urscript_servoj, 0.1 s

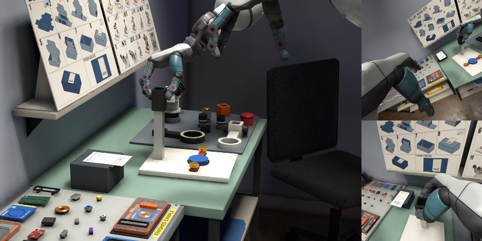R joints 138 26 -123 94 62 -25 106, 864 77 220, 2 57 -82, 100 -2 2, 33, tips 22 30 153, 29 83 154, 6 83 154. L joints 95 87 -35 123 85 -86 35, 567 445 426, 0 0 -100, -100 0 0, 119, tips 22 14 152, 30 -130 154, 6 -130 154. Torso joints 412. Base. Camera 436 1715 662, 21 -93 -30, -98 -22 1
servoj([2.4160, 0.4547, -2.1447, 1.6330, 1.0893, -0.4403, 1.8428]) # right
rq_move(185) # right
set_thumb([0.022, 0.030, 0.153]) # right
set_index([0.029, 0.083, 0.154]) # right
set_middle([0.006, 0.083, 0.154]) # right
servoj([1.6577, 1.5269, -0.6030, 2.1529, 1.4842, -1.5052, 0.6080]) # left
rq_move(0) # left
set_thumb([0.022, 0.014, 0.152]) # left
set_index([0.030, -0.130, 0.154]) # left
set_middle([0.006, -0.130, 0.154]) # left
set_torso([0.412])
set_base([0.000, 0.000, 0.0000])

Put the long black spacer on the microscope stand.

servoj([2.4160, 0.4555, -2.1443, 1.6345, 1.0881, -0.4408, 1.8445]) # right
rq_move(217) # right
set_thumb([0.023, 0.047, 0.149]) # right
set_index([0.030, 0.071, 0.151]) # right
set_middle([0.006, 0.077, 0.152]) # right
set_base([0.000, 0.000, 0.0001])
